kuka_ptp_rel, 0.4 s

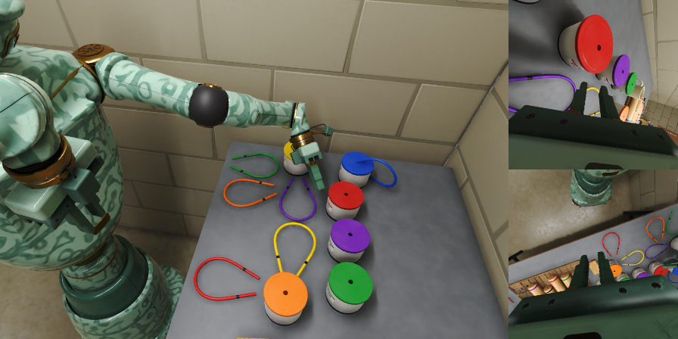R joints 133 38 -92 115 -89 111 -143, 344 -115 398, 0 9 -100, -10 99 9, 18. L joints 97 -8 121 74 98 93 -75, 627 341 106, 56 -45 -69, 32 -65 69, 23. Torso joints 365. Camera 677 -288 805, -25 64 -73, 93 37 0

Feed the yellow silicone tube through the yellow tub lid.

R: PTP_REL {A1 -0.27, A2 0.09, A3 -0.09, A4 0.20, A5 -0.10, A6 -0.25, A7 0.15}
L: PTP_REL {A1 -0.72, A2 -1.33, A3 2.60, A4 0.67, A5 -3.43, A6 6.90, A7 -34.85}
SET_torso({t1 1.8})
